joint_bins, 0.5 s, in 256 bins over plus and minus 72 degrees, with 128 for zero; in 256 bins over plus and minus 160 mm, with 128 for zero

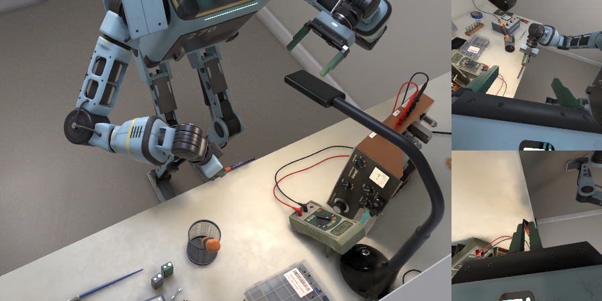R joints 57 41 -28 116 -108 90 -44, 462 -182 54, 7 50 -86, -100 3 -7, 11. L joints 81 38 -22 132 -85 79 -5, 412 86 328, 16 -86 -49, -99 -17 -3, 110. Torso joints 363. Camera 1102 -701 1259, -46 38 -80, 52 85 10

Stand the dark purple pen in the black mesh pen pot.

137 138 133 136 125 125 87 0 128 128 128 128 128 128 128 255 128
